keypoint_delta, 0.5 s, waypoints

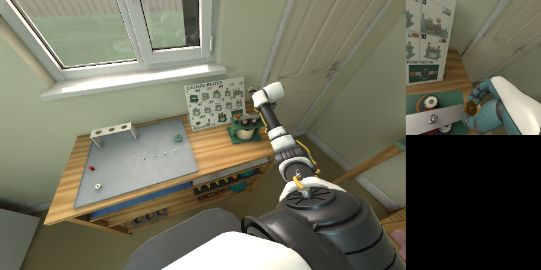R 351 514 636, 0 100 0, 51 0 86, 24, tips 18 26 125, 24 66 126, 6 65 126, -10 43 56, -22 42 51. Base. Head -25 48. Camera 1542, 0 75 67, 100 0 0

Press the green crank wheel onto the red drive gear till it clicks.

R500500500476500459524500540t497478500i500523499m500524500r500498506l501497508 B500500500
